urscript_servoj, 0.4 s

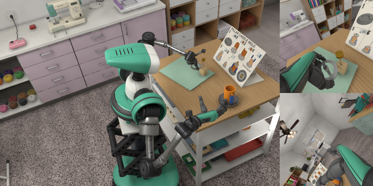R joints -14 41 79 137 -73 59 -99, 351 -362 455, 53 85 8, 85 -53 -4, 96, tips 15 -12 123, 21 106 124, 4 106 125, -13 107 122, -28 104 102. L joints 112 57 -110 109 54 -95 144, 559 317 121, 34 -2 -94, -10 -99 -1, 49, tips 15 -7 124, 15 -98 126, 6 -45 63, -10 -43 56, -22 -42 51. Torso joints 202. Base. Camera -90 -1180 1369, 9 74 -67, 96 -24 -14
servoj([-0.2379, 0.7233, 1.3732, 2.3915, -1.2753, 1.0301, -1.7252]) # right
rq_move(0) # right
set_thumb([0.015, -0.012, 0.123]) # right
set_index([0.021, 0.106, 0.124]) # right
set_middle([0.004, 0.106, 0.125]) # right
set_ring([-0.013, 0.107, 0.122]) # right
set_little([-0.028, 0.104, 0.102]) # right
servoj([1.9463, 0.9896, -1.9148, 1.9010, 0.9431, -1.6566, 2.5100]) # left
rq_move(124) # left
set_thumb([0.015, -0.007, 0.124]) # left
set_index([0.015, -0.098, 0.126]) # left
set_middle([0.006, -0.045, 0.063]) # left
set_ring([-0.010, -0.043, 0.056]) # left
set_little([-0.022, -0.042, 0.051]) # left
set_torso([0.202])
set_base([0.000, 0.000, 0.0000])

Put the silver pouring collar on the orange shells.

servoj([-0.2371, 0.7255, 1.3743, 2.3904, -1.2746, 1.0304, -1.7240]) # right
servoj([1.9617, 0.7179, -1.8638, 1.7681, 1.0443, -1.7069, 2.5366]) # left
rq_move(164) # left
set_thumb([0.016, -0.024, 0.124]) # left
set_index([0.015, -0.082, 0.128]) # left
set_ring([-0.011, -0.042, 0.056]) # left
set_little([-0.021, -0.041, 0.051]) # left
set_base([0.000, 0.000, 0.0003])
